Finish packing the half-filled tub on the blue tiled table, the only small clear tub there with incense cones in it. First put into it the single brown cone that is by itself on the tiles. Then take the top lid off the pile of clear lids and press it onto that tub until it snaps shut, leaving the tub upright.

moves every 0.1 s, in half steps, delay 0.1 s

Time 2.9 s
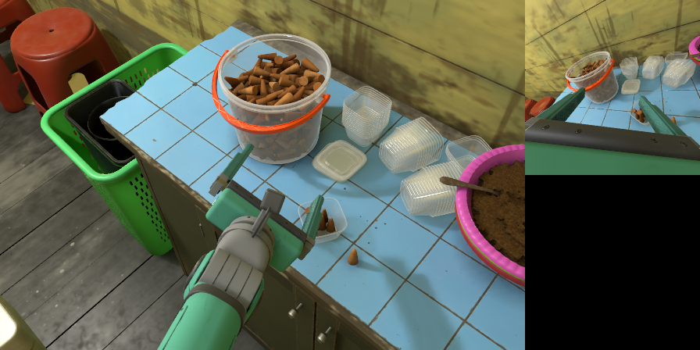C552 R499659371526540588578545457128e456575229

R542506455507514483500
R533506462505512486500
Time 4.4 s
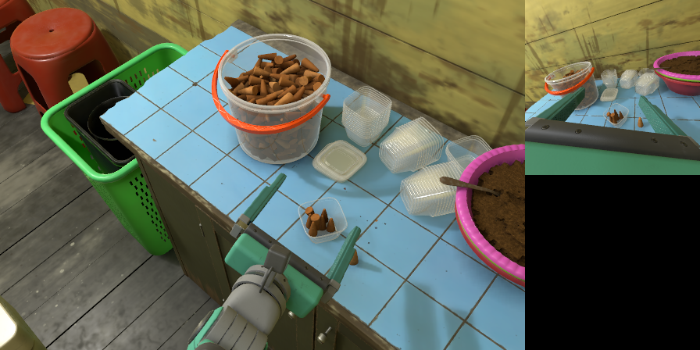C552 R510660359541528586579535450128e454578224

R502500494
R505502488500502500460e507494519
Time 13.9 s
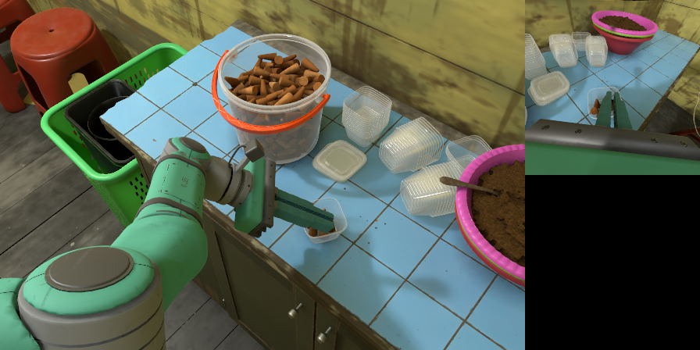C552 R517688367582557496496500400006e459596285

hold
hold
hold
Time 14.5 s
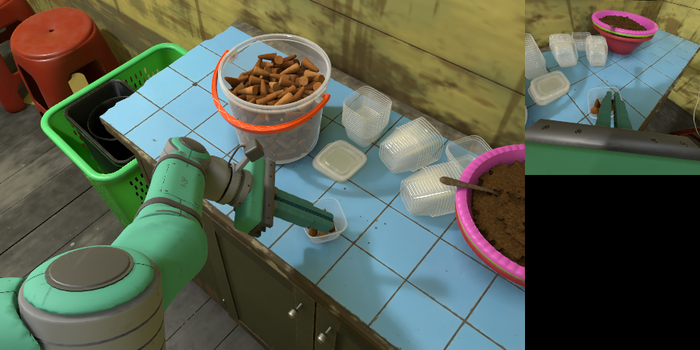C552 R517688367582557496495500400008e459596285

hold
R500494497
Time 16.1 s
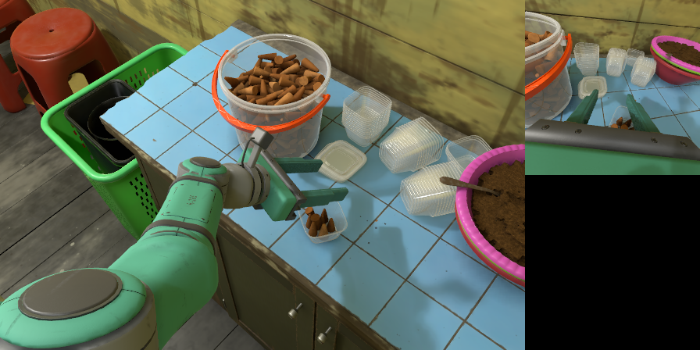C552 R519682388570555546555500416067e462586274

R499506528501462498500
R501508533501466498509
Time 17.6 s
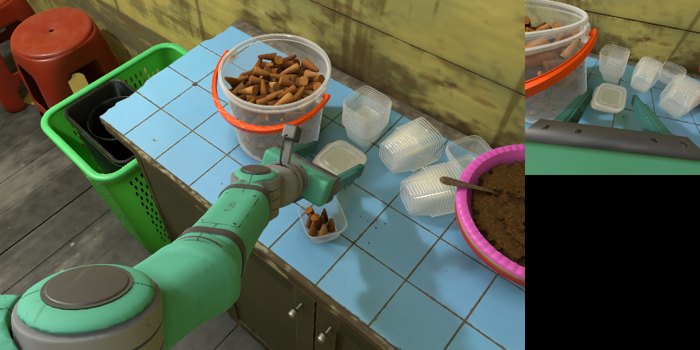C552 R524688406551554567579500439093e460595280

R509512511
R506510505
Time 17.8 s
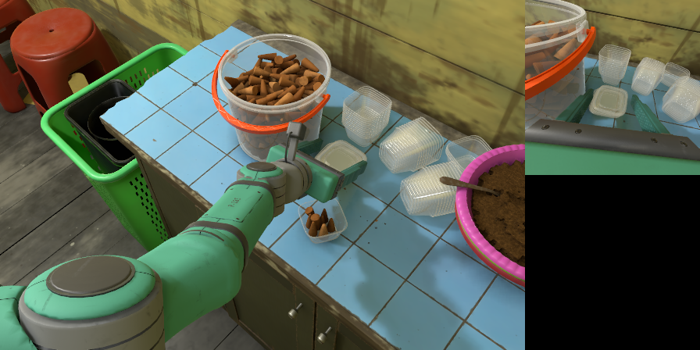C552 R526690409552553567579500439090e459597283

R503510503
R502506501
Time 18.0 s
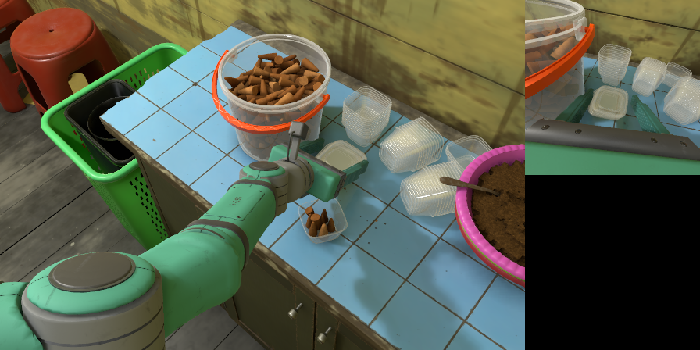C552 R527691409552553567579500439090e459598285

hold
hold
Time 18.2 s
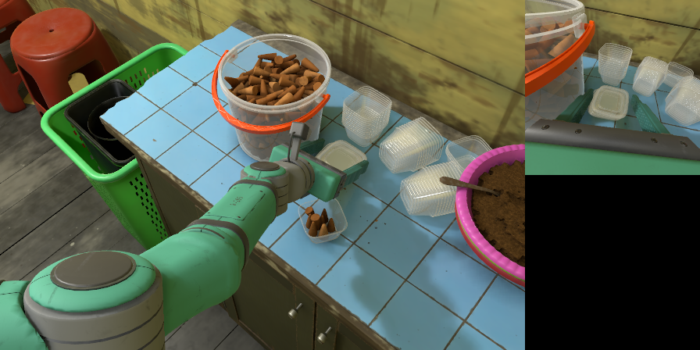C552 R527692410552553567579500439090e458599285

R498502496
hold
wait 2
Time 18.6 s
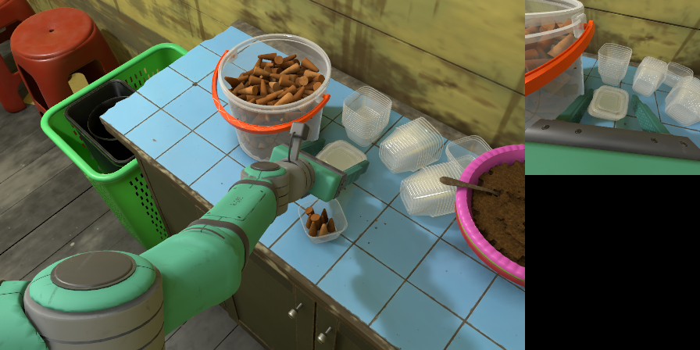C552 R527692410552553567579500439090e458599285

R498502496
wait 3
R498500496500500500497
hold
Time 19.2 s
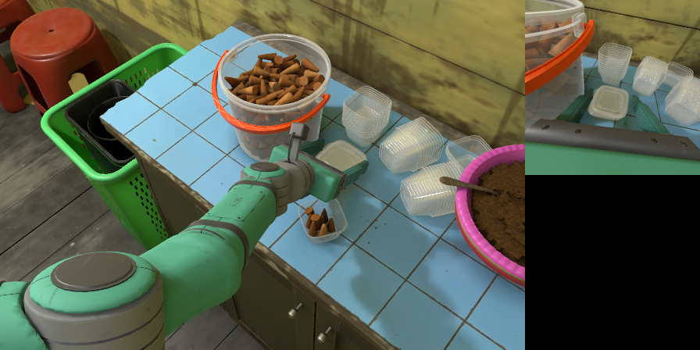C552 R527692410552553567579500439090e458599285

R500500497500500500497
hold
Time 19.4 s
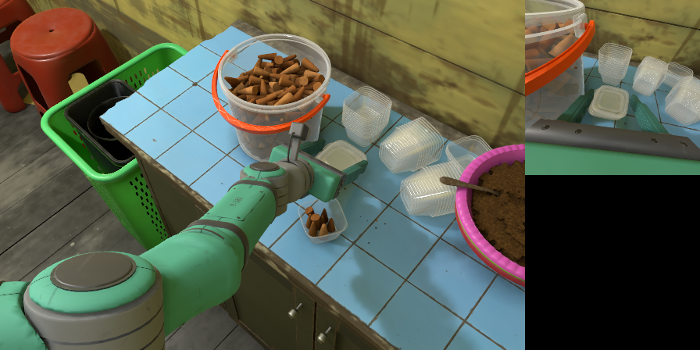C552 R527692410552553567579500439087e458599285

R500502497500500500497
hold
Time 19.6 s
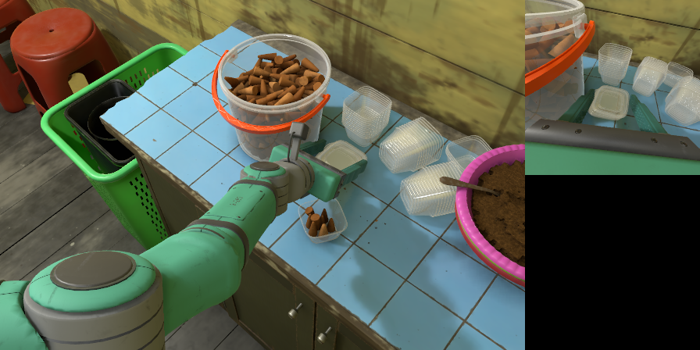C552 R527692410552553567579500439084e458599285

R498502496500500500497
hold
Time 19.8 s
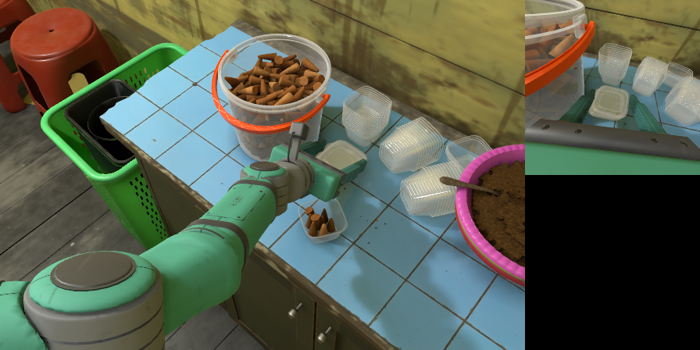C552 R527692410552553567579500439082e458599285

R498498496
R498488493
R493476486
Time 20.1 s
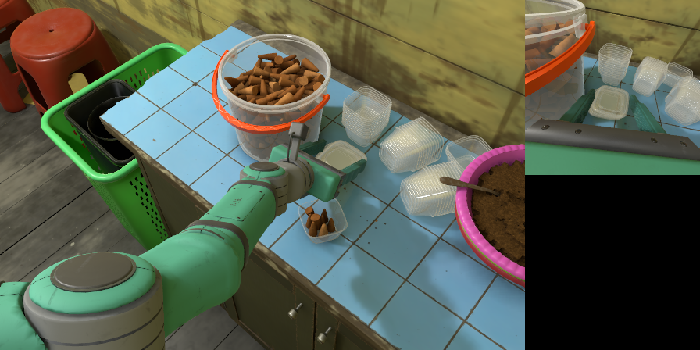C552 R527691410552553567579500439082e458599285

R484466475
R478464462500504500500
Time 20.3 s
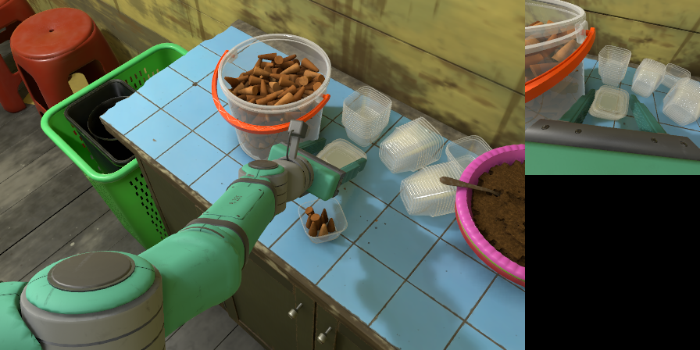C552 R526689409552553567579500439082e459596284

R477468450500510500500
R479478442499518502500
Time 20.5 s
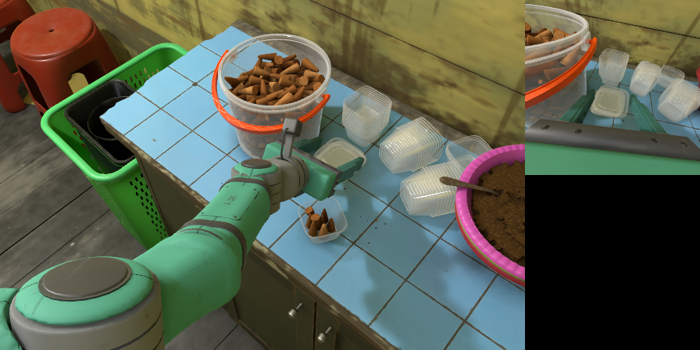C552 R524685405553553567579499438082e461592279

R483488437500526503500
R483494434502530501500
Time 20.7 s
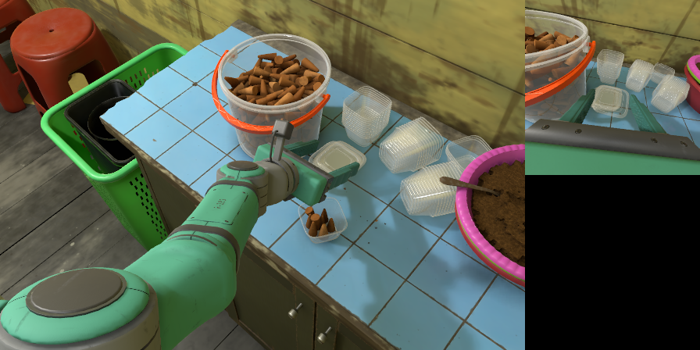C552 R521682399557553563575499433082e461588275

R484498433500532500500e500496500
R486498431498532499500e500498506
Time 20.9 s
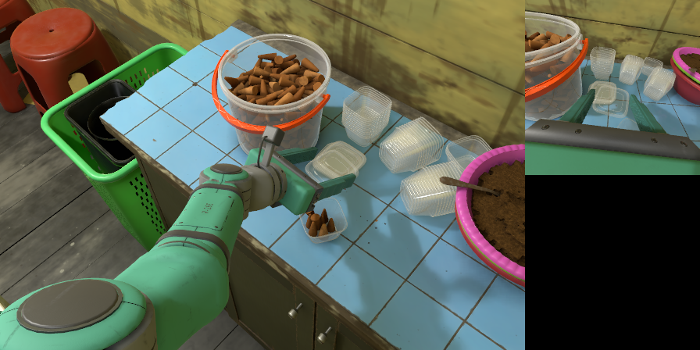C552 R520681393563553557567500426082e462587272

R486500431500532500500e499502504
R484500433500530500500
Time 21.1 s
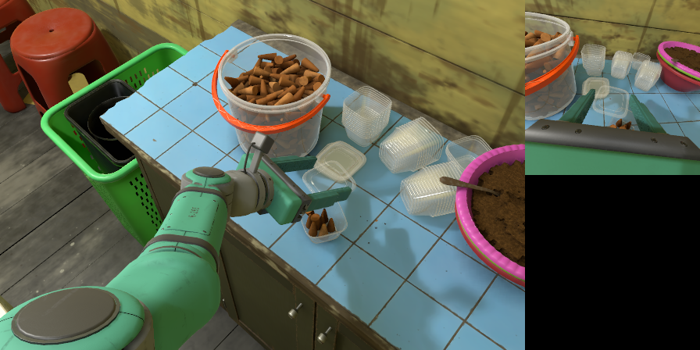C552 R518681386569553549558500418082e462586270

R485500441500526500500
R488500453500522500500
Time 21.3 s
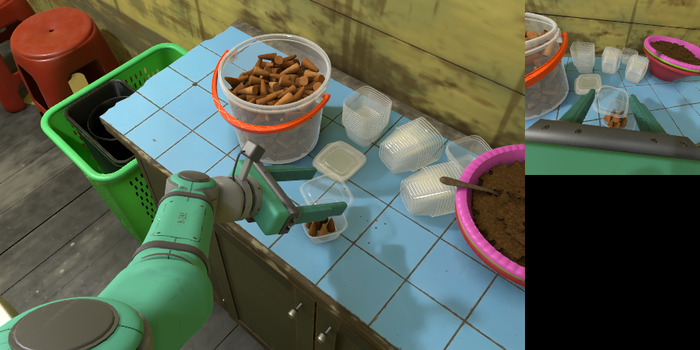C552 R516681379574553541548500413082e462586268

R494500465500516500500
R496500480500510500500
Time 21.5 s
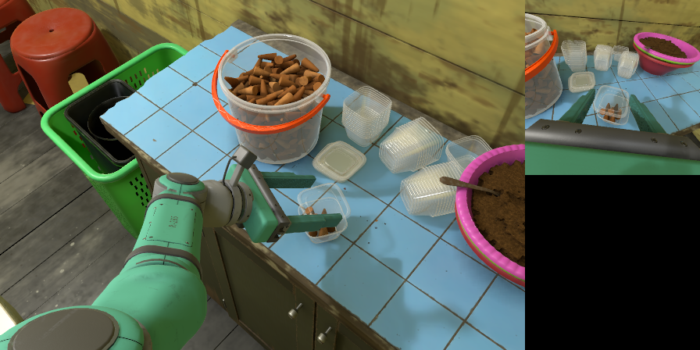C552 R515680374577553535541500409082e462587267

R499500489
hold
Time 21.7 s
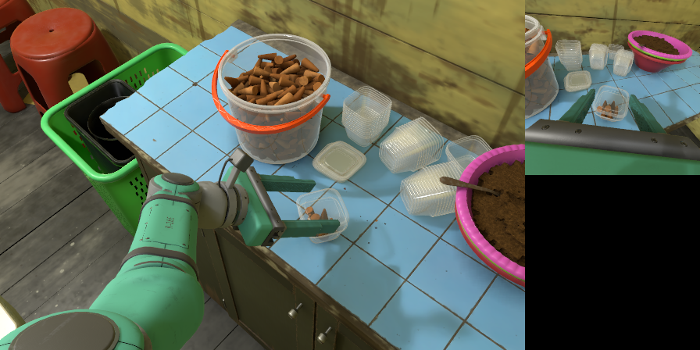C552 R514680372578553532538500407082e462587266

hold
hold
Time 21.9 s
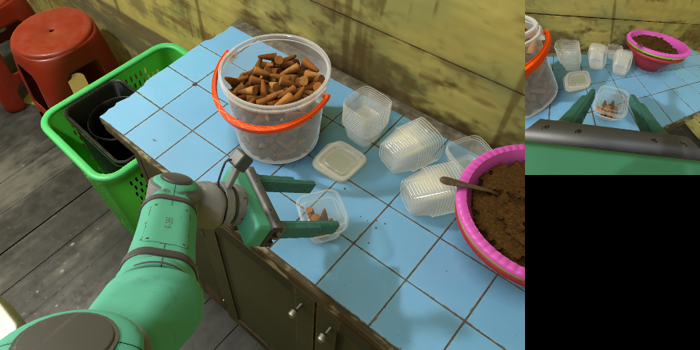C552 R514680371579553531537500407082e462587266

hold
R501510498500500500495
R500520500
R500526500500500500504
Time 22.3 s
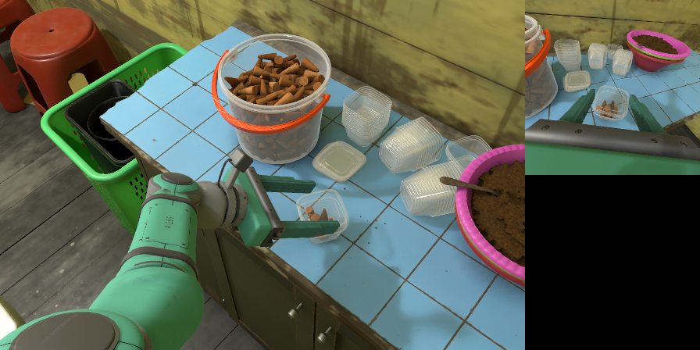C552 R514681371579553531537500407081e462588267

R501524498
R500522497
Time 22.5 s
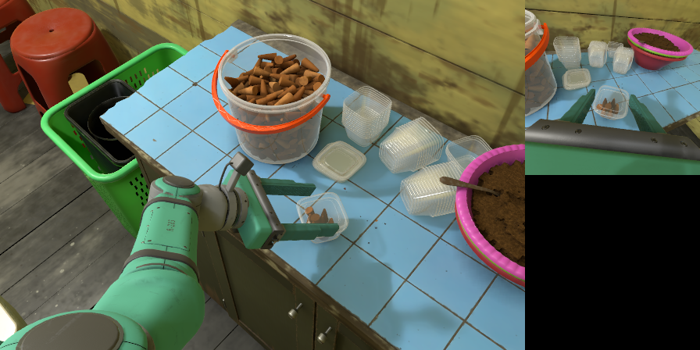C552 R514683372579553531537500407081e462590267

R500520497
R500518497
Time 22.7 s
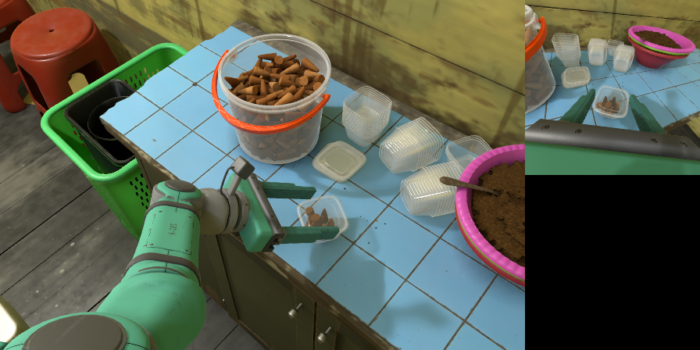C552 R514686372579553531537500407081e461592268

R500524497
R500530497
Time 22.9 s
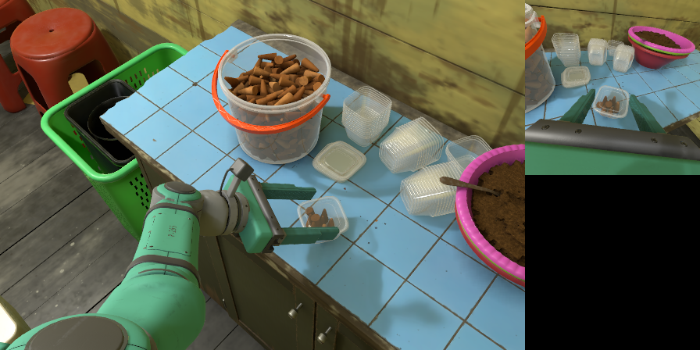C552 R514686372579552531537499407081e461592268

R500532497e496516526
R500534497e497514524
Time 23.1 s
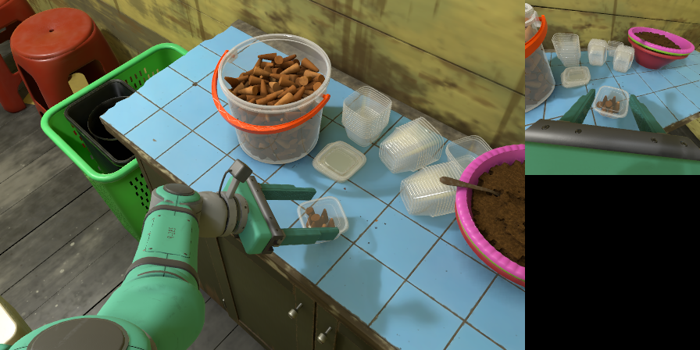C552 R514686372580551531537499407081e461593268

R498532496e497512521
R498522496
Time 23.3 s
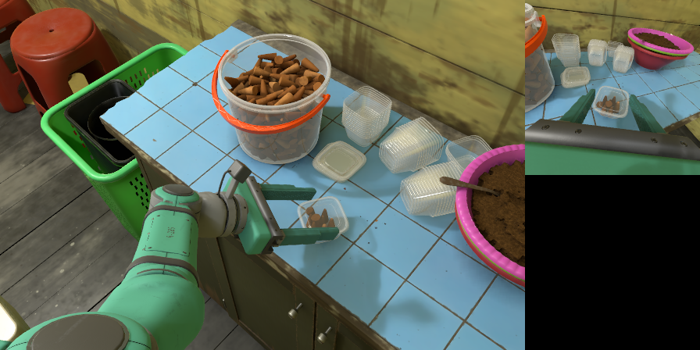C552 R514686372580551531537499407081e461593269

R498512496
R498500496
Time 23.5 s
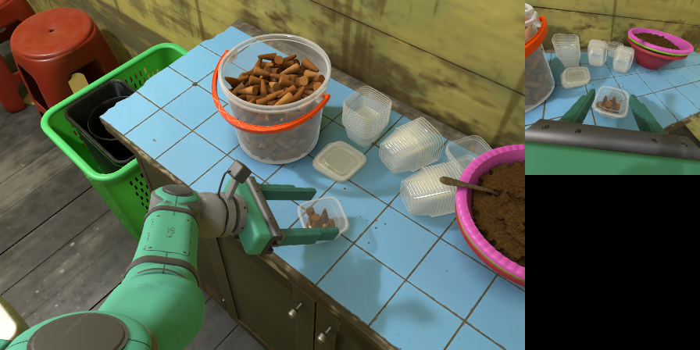C552 R515686372580551531537499407081e461593269

R498492496
R500490497
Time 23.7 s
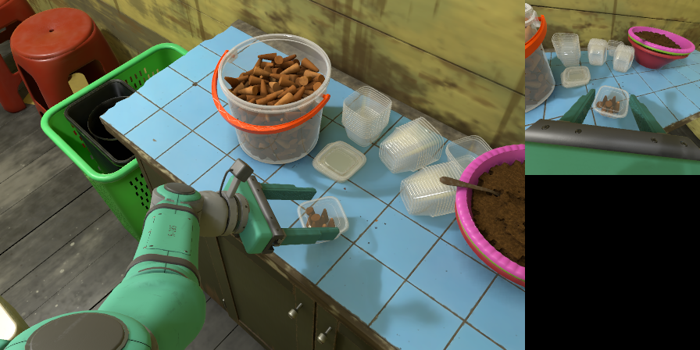C552 R514686372579553531537499407081e461592268

hold
hold
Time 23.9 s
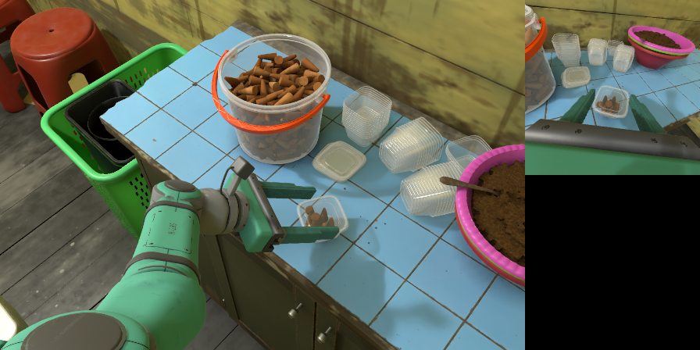C552 R514685372579553531537500407081e462590268

hold
R500508497
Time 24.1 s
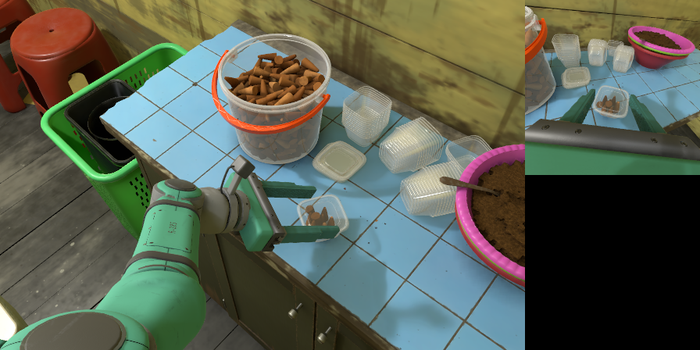C552 R514685372579553531537500407081e462590268

R500512497
R500510497
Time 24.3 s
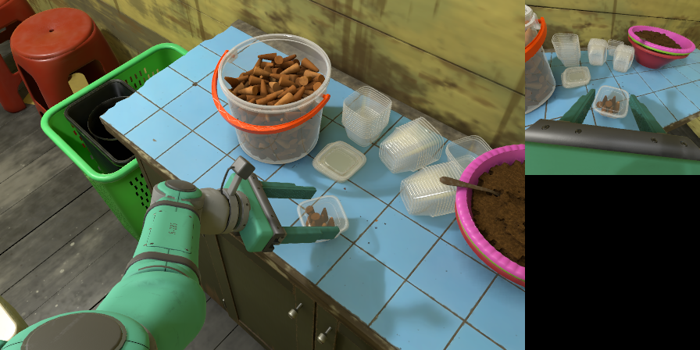C552 R514686372579553531537500407081e461591268

R500504497500500500516
R500504497500500500500
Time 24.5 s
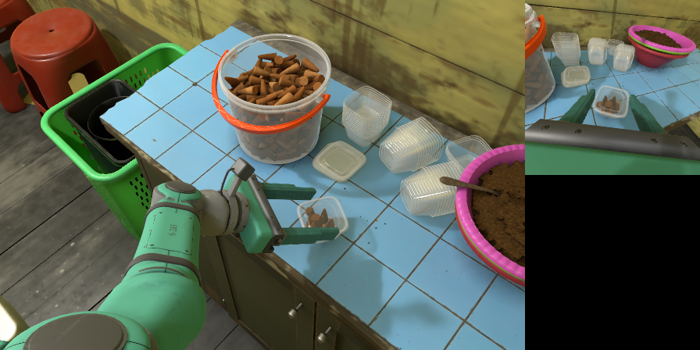C552 R514686372579553531537500407081e461591268

hold
hold
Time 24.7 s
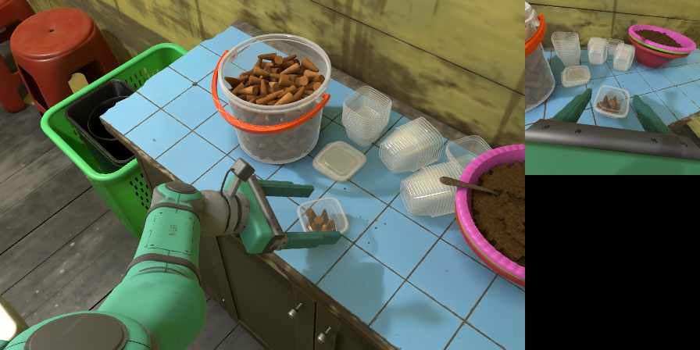C552 R514686372579553531537499407097e461592268

R500500497
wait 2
R495488496
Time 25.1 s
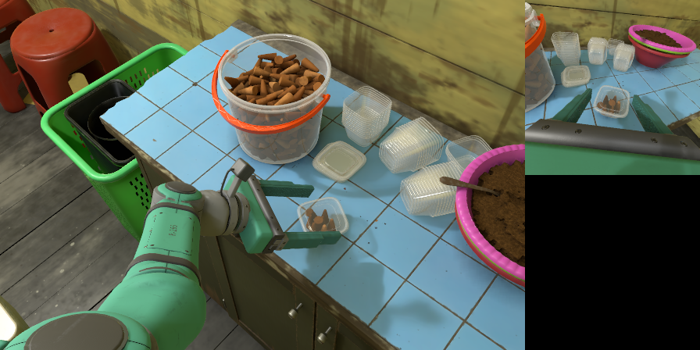C552 R514686372579553531537500407097e461592268

R490476494500500500503
R479460487
